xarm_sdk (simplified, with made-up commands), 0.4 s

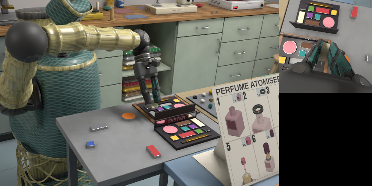R 447 210 82, 51 0 -86, -16 -98 -10, 25. Camera 1392 -482 641, -76 50 -42, 54 84 5
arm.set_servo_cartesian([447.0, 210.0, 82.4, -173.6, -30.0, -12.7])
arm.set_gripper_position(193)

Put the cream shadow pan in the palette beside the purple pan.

arm.set_servo_cartesian([448.0, 224.5, 52.7, -172.2, -30.5, -7.3])
arm.set_gripper_position(175)
